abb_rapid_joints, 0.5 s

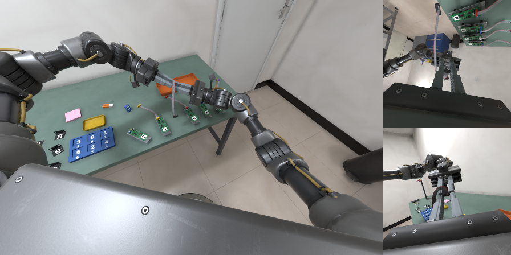R joints 47 1 -39 75 -45 20 -143, 560 169 229, 0 98 21, 100 0 -1, 17. L joints 90 54 -90 95 -37 43 63, 560 194 241, 0 -90 -44, 100 0 0, 16. Torso joints 672. Camera 121 14 577, 56 11 -82, 19 -98 0
T_ROB_R: MoveAbsJ [46.6,0.8,-39.3,74.5,-44.7,20.5,-143.2], vmax, fine, tool0;
T_ROB_R: g_MoveTo 16.6;
T_ROB_L: MoveAbsJ [90.4,54.1,-90.2,94.8,-36.9,43.3,63.3], vmax, fine, tool0;
T_ROB_L: g_MoveTo 16.4;
Set_torso [671.8];

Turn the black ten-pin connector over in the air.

T_ROB_R: MoveAbsJ [46.7,0.8,-39.3,74.4,-44.7,20.5,-143.3], vmax, fine, tool0;
T_ROB_R: g_MoveTo 29.6;
T_ROB_L: MoveAbsJ [90.4,54.1,-90.2,94.8,-36.9,43.2,63.4], vmax, fine, tool0;
T_ROB_L: g_MoveTo 0.0;
